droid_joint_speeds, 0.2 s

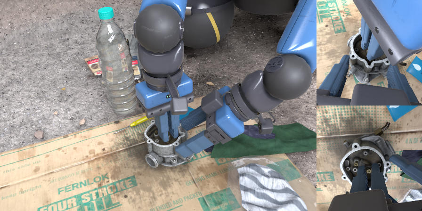R joints -15 38 34 0 -72 142, 605 -74 67, 0 0 -100, -80 60 0, 11. L joints -12 30 31 61 -50 -97, 595 -40 56, 24 -73 -64, -95 -31 0, 66. Torso joints 20. Camera 1003 143 491, -68 -40 -62, -44 89 -9

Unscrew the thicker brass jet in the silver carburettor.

[0.00, -0.01, 0.01, 0.01, 0.01, 0.08, 1.00, 0.00, 0.00, 0.00, 0.00, 0.00, 0.00, 0.40, 0.000]
